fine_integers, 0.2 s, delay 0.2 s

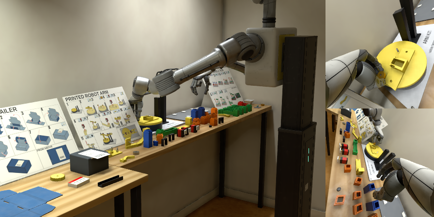R 528 -157 191, 0 0 -100, 67 75 0, 43, tips 14 21 134, 26 80 135, 7 80 135, -11 43 71. L 702 243 87, 0 0 -100, -86 52 0, 22, tips 16 -32 134, 25 -70 135, 6 -71 135, -11 -45 64. Base. Camera -758 2057 604, 57 -80 -20, -82 -58 0
52763,-15667,19146,-11206,-29321,38,4289,1368,2092,13431,2572,7977,13496,725,8024,13533,-1068,4339,7130,70186,24285,8651,-15410,27358,33,2218,1558,-3234,13393,2497,-7043,13531,640,-7102,13545,-1086,-4498,6355,0,0,0

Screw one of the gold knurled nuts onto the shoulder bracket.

52730,-15629,19177,-11208,-29323,34,4301,1353,2102,13430,2577,7991,13499,712,8108,13505,-1066,4337,7138,70203,24193,8582,-25107,18893,33,2306,1570,-3210,13392,2512,-7031,13517,639,-7033,13511,-1085,-4496,6365,-2,-1,-2
